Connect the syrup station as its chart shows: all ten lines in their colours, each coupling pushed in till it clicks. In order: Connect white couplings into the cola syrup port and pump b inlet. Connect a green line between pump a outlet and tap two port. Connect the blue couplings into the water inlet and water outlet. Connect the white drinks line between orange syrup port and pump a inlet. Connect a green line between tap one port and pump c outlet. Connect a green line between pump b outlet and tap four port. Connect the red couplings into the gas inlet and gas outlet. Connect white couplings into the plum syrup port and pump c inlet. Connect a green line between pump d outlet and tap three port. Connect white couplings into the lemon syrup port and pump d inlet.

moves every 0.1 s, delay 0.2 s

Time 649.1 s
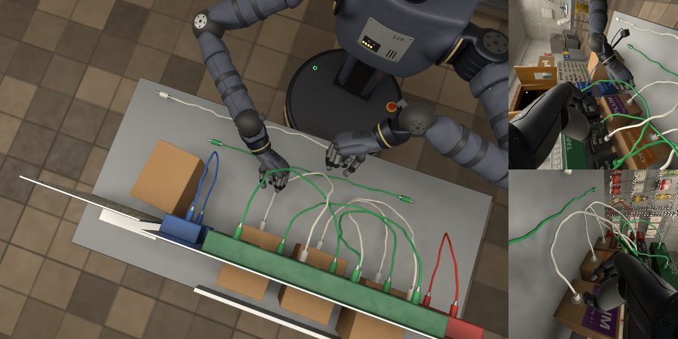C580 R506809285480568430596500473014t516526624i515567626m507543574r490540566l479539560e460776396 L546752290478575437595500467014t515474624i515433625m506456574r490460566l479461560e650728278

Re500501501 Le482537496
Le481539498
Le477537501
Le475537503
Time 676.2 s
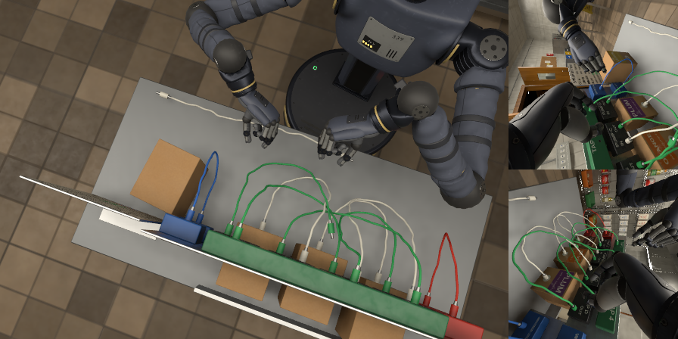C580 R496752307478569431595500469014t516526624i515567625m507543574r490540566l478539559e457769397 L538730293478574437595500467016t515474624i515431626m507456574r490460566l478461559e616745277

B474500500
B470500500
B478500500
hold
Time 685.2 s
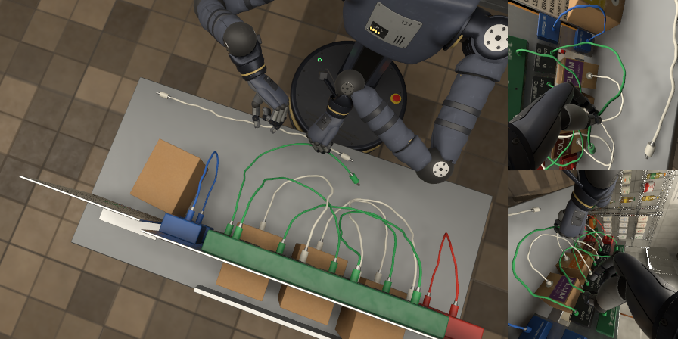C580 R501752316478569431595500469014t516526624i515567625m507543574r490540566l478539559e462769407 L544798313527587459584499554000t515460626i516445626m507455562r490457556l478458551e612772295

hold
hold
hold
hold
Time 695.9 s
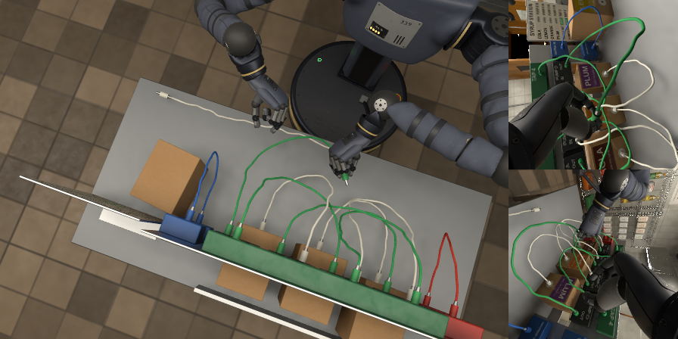C580 R501752316478569431595500469014t516526624i515567625m507543574r490540566l478539559e463769407 L555784292513569428599499516004t515467624i516441625m507455563r490458556l478458551e637725287

L483451493502515501500
L482452489502513500500
L482452485501512500500
L480454482500512501500
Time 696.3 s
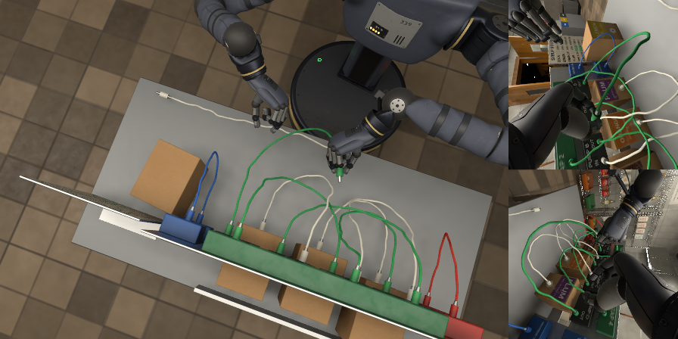C580 R501752317478569431595500469014t516526624i515567625m507543574r490540566l478539559e462769407 L548762291495570428600499493004t515467624i516441625m507455563r490458556l478458551e646715290

L479456479500510501500
L479462474501509501500
L478470468501508500500e488497500
L480487462500506500500e485503497
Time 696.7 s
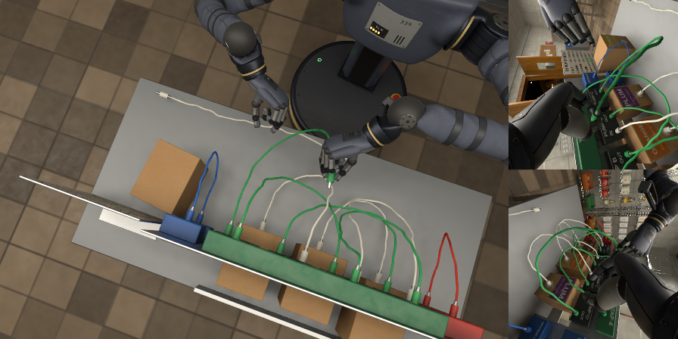C580 R501752317478569431595500469014t516526624i515567625m507543574r490540566l478539559e462769407 L539742284483570431597499476004t515467624i516441625m507455563r490458556l478458551e647709293

L481501458e484510495
L484512457e483516493
L487517460e485516494
L489518466e487514495
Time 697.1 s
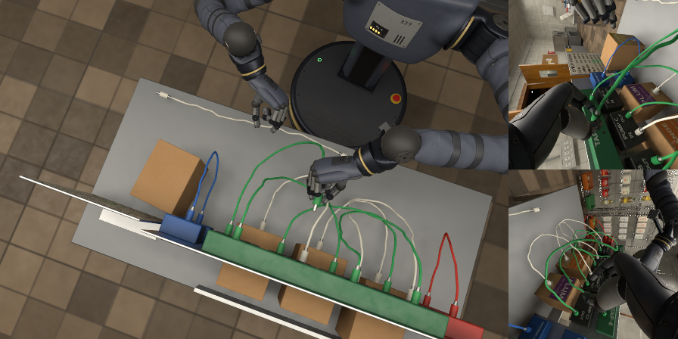C580 R501752317478569431595500469014t516526624i515567625m507543574r490540566l478539559e462769407 L530735268478571433595500468004t515467624i516441625m507455563r490458556l478458551e641710292

L491517472e488515495
L492516478e490513496
L494516481e492511497
L495515484e493509498
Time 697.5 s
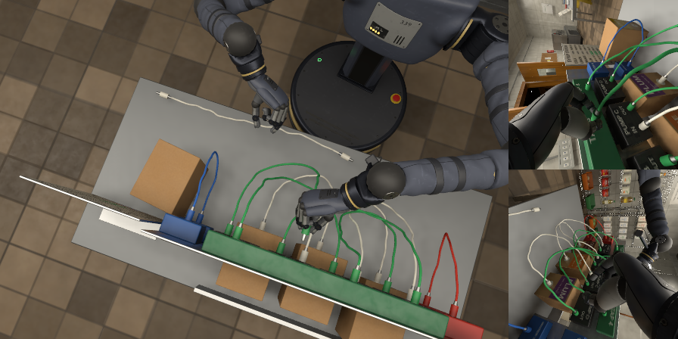C580 R501752316478569431595500469014t516526624i515567625m507543574r490540566l478539559e462769407 L524742253478571433595500468004t515467624i516441625m507455563r490458556l478458551e635717289

L496513488500501500500
L498506493
hold
L500499500
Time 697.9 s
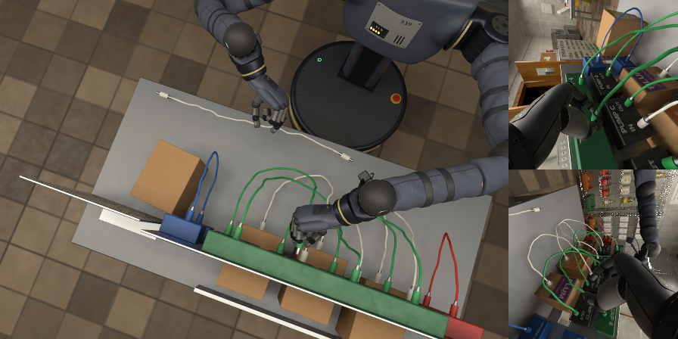C580 R501752316478569431595500469014t516526624i515567625m507543574r490540566l478539559e462769407 L522749246477571433595500467004t515467624i516441625m507455563r490458556l478458551e631721288

hold
hold
hold
hold
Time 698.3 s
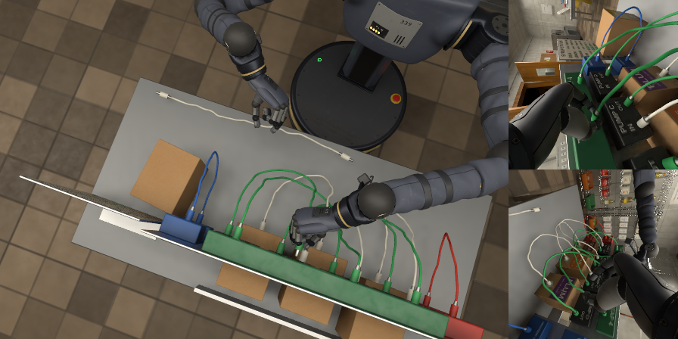C580 R501752317478569431595500469014t516526624i515567625m507543574r490540566l478539559e462769407 L522749245477571433594500467004t515467624i516441625m507455563r490458556l478458551e631722288

hold
hold
hold
hold
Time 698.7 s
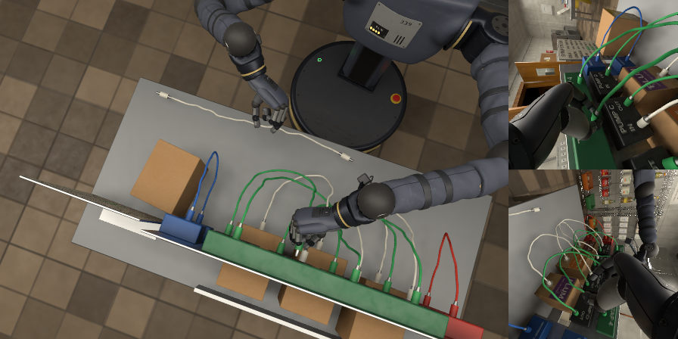C580 R501752316478569431595500469014t516526624i515567625m507543574r490540566l478539559e462769407 L522749245477571433594500467004t515467624i516441625m507455563r490458556l478458551e631722288

hold
hold
hold
hold
hold
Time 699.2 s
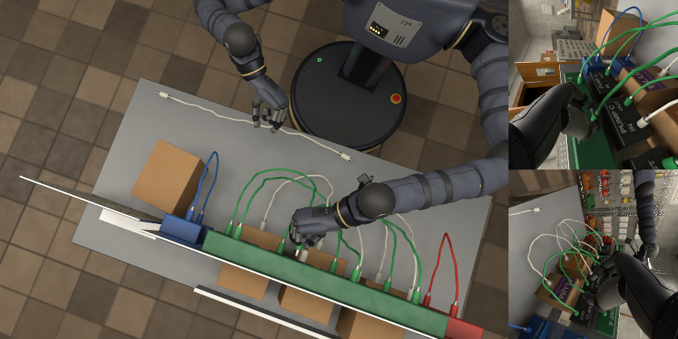C580 R501752316478569431595500469014t516526624i515567625m507543574r490540566l478539559e462769407 L522749245477571433594500467004t515467624i516441625m507455563r490458556l478458551e631722288

hold
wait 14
L498499499
L497499498501501500500
L497499498
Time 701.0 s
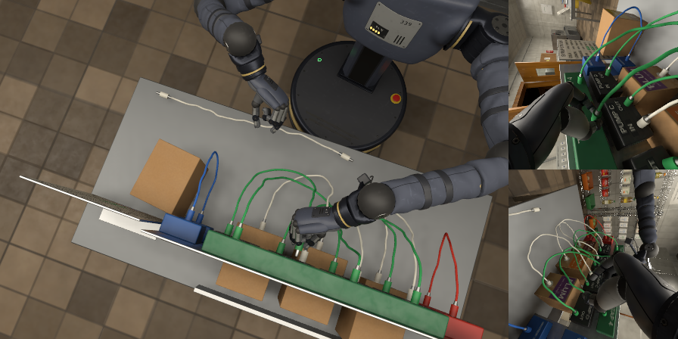C580 R501752316478569431595500469014t516526624i515567625m507543574r490540566l478539559e462769407 L522749245477571433594500467004t515467624i516441625m507455563r490458556l478458551e631722288

L498499496
L498500495
L498500494
L498500493
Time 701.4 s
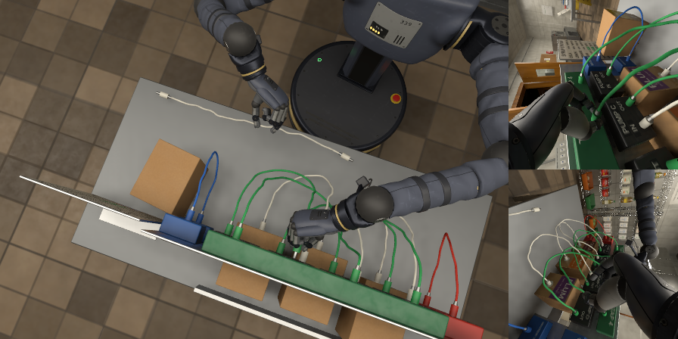C580 R501752316478569431595500469014t516526624i515567625m507543574r490540566l478539559e462769407 L520749244476571434594500466004t515467624i516441625m507455563r490458556l478458551e629722288

L498500493500501500500
Lt503472488i505525489r500499500
L499500496500501500500
hold
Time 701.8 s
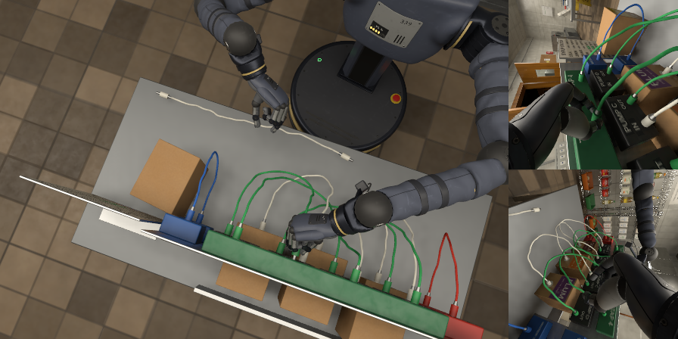C580 R501752317478569431595500469014t516526624i515567625m507543574r490540566l478539559e462769407 L520749242476572434594500465004t517467624i516441625m507455563r490458556l478458551e627724288

hold
hold
hold
L499501495500502501500t501471487i505528487
L498501492500504501500t502470486i506529486
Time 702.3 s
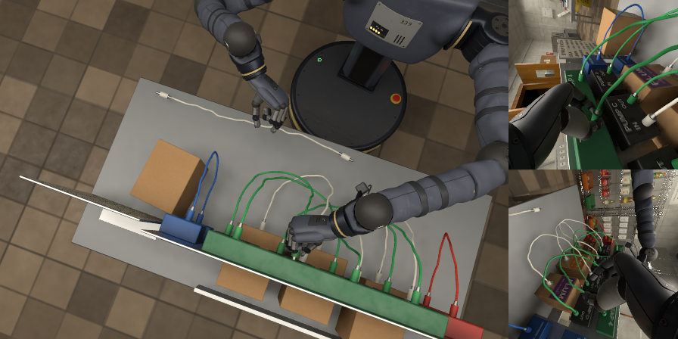C580 R501752317478569431595500469014t516526624i515567625m507543574r490540566l478539559e463769407 L519749241475572435594500465004t517467624i516440625m507455563r490457556l478458551e627724288

L498501489500504500500t501469486
L498502489500504500500
L498501488499503500500
L498501487499502500500
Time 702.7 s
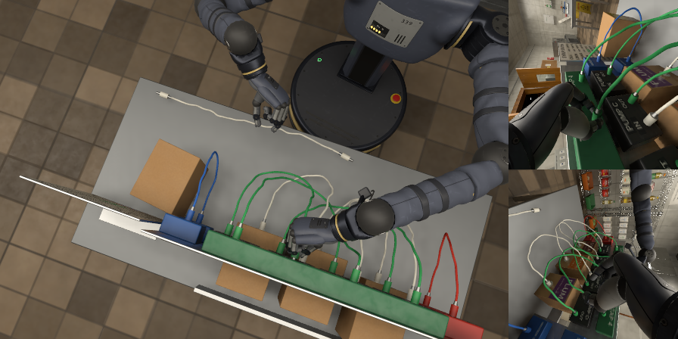C580 R502752317478569431595500469014t516526624i515567625m507543574r490540566l478539559e463769407 L519749240472572437592501460004t518467623i516441625m507455563r490457556l478458551e625726288

L496502489500499500500
L495502490499497501500t500470487i506530485
L496503490499497501500
L497504492
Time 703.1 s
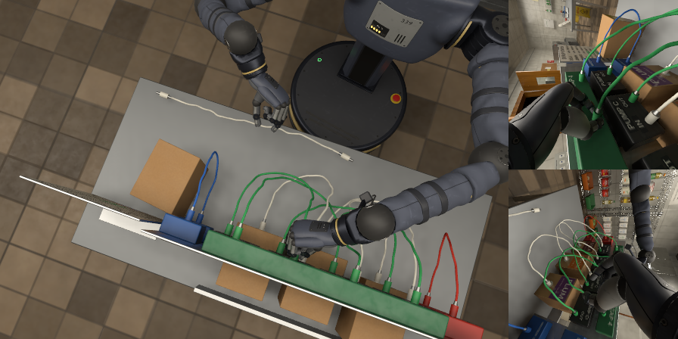C580 R502752317478569431595500469014t516526624i515567625m507543574r490540566l478539559e463769407 L519749239471572437591500458004t520467623i516441625m507455563r490457556l478458551e624727288

L499503497500496500500
L501502502500494500500
L501502503e505491501
L500501502500498500500
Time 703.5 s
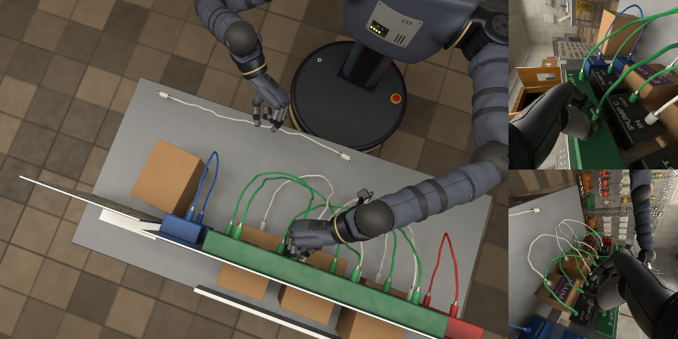C580 R502752317478569431595500469014t516526624i515567625m507543574r490540566l478539559e463768407 L519749239474572435593500462004t519467624i516441625m507455563r490457556l478458551e625726288

hold
Lt503469486
Lt502476491i504523490
Lt500492498i501508498
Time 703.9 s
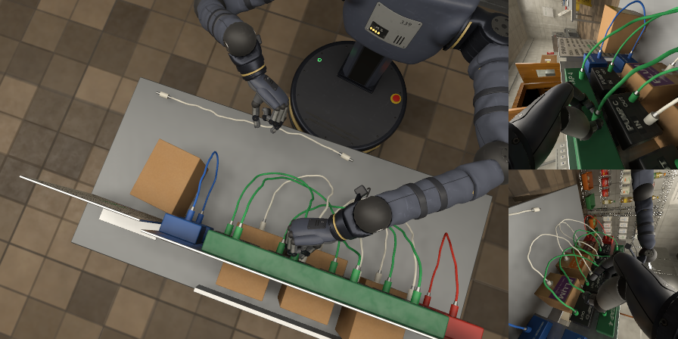C580 R501752316478569431595500469014t516526624i515567625m507543574r490540566l478539559e462769407 L519749239475571434594500465004t518467624i516441625m507455563r490457556l478458551e626724288

Lt500501500i499499500
Lt500502500i499498500
Lt500503500i499497500
Lt501503500i500496500
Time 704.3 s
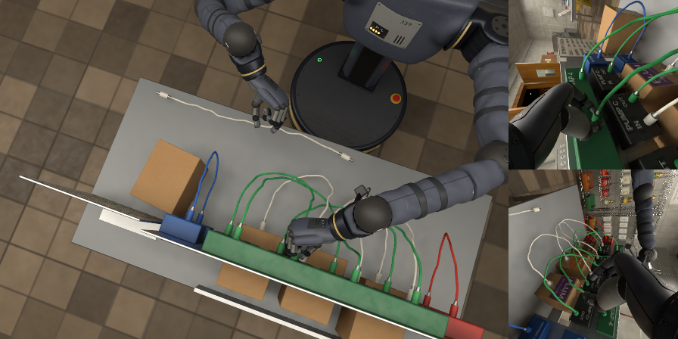C580 R501752316478569431595500469014t516526624i515567625m507543574r490540566l478539559e462769407 L519749240475571435594500465007t517469624i516440625m507455563r490457556l478458551e626724288

Lt499504500i499495500m500502503r500501502l500500503
Lt498503500m500501507r500502506l500501503
Lt498501500m500500506r500501504l501502506
Li500499500m500500503l500501503
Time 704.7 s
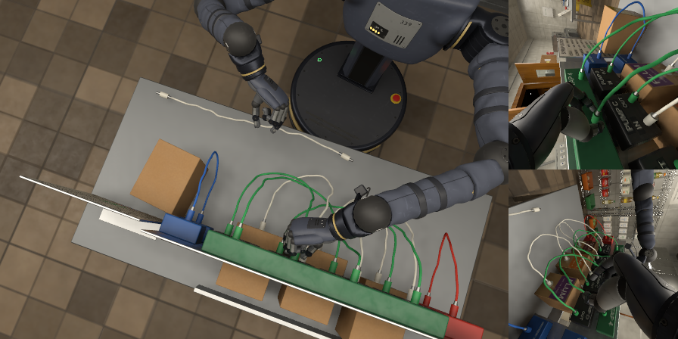C580 R501752316478569431595500469014t516526624i515567625m507543574r490540566l478539559e462769407 L519749240475572435594500465012t518473624i515435625m507456564r490457557l478459551e626724288

L501498502m499500502r500500502l500500503
L505492513t499500500m499500502l500500502
L510485525m500500502r500500502
R501499501 L513479534500499500500m500500502r500500502
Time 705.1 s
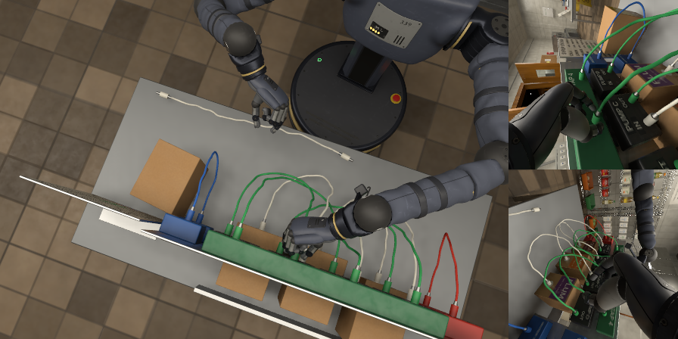C580 R501752316478569431595500469014t516526624i515567625m507543574r490540566l478539559e462769407 L519749241475572435594500465014t516474624i515433625m506457570r490459562l478460557e626723288

L514477539m500500502r500500502l501500501
L515478543500499500500m500500502e521476507
R499500501500501500500 L516480546500499500500m500500502r500501501
R493504505500504500500 L518487548500497499500r500501501l500501501
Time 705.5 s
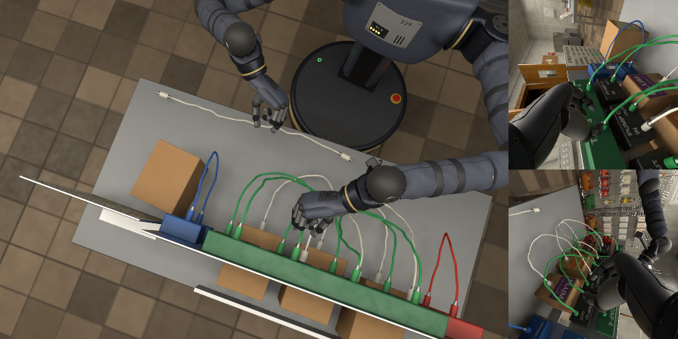C580 R501752317478569431595500469014t516526624i515567625m507543574r490540566l478539559e462769407 L525740256476571434594501466014t515474624i515433625m506457572r490459564l479460559e634717289

R485509510500508500500 L519496547500494499500r500501501
R474515516500513501500 L518510538500490500500
R466519520500517501500 L516520529500487500500
R463521522500519500500 L514525522500487499500
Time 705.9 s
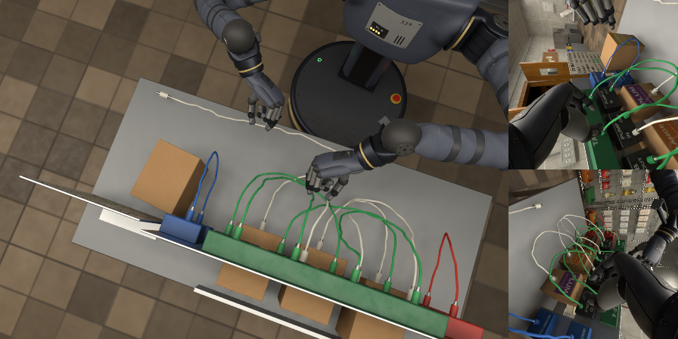C580 R497755319472569434592500461014t516526624i515567625m507543574r490540566l478539559e462769411 L533736275480571432596500472014t515474624i515433625m506457574r490460566l479461560e643708293

R462522522499520500500 L512524519500487499500e495494502
R462522522499520501500 L513525519500487500500e492494502
R463522522500519501500 L514526521500486500500
R463522522500519500500 L516531523500485499500
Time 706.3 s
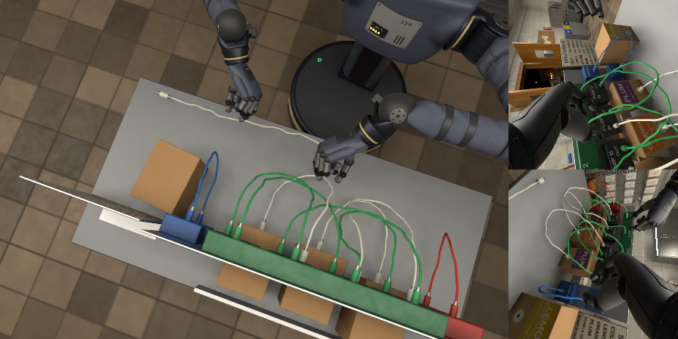C580 R480764329454569444577500437014t516526624i515567625m507543574r490540566l478539559e462768433 L539746285494570429600500491014t515474624i515433625m506457574r490460566l479461560e643706294

R463522521500520500500e507477536 L517535524499483499500
R465522519500519501500e509501523 L516536523499482500500
R466523519500519501500e512523514 L515535522499483500500
R466525519500520501500e513529510 L514536520500483499500
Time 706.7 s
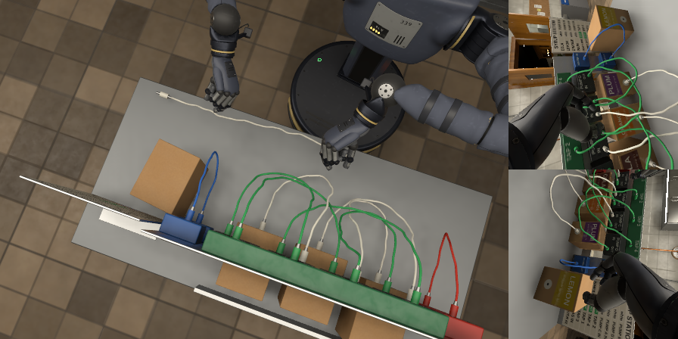C580 R463773339439568459556500417014t516526624i515567625m507543574r490540566l478539559e464758452 L547760295511570429599500515014t515474624i515433625m506457574r490460566l479461560e636706294

R466525519500520501500e513529507 L514537519500483499500
R466526519500520500500 L514538517499483499500
R466526519501520500500 L513538516499483499500
R467527518501520501500 L511537514499484499500
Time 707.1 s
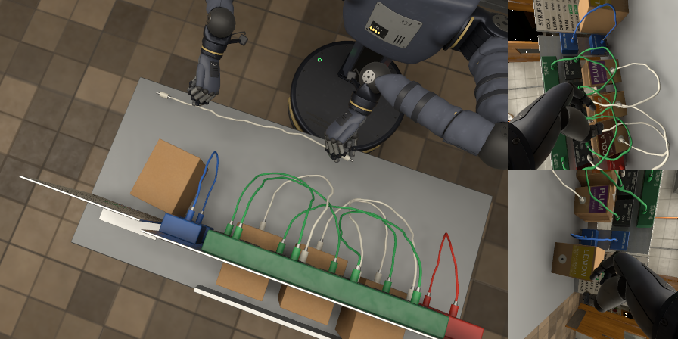C580 R448783348430568477531500405014t516526624i515567625m507543574r490540566l478539559e469768457 L554776303528569433592500539014t515474624i515433625m506457574r490460566l479461560e621709294

R468527517500520501500 L510534512499485500500e468523505
R468527517500520500500 L510531510500487500500e472513509
R468528517500520500500 L509529510500488499500e473508511
R468529516500520501500 L509533510499486499500e472516511
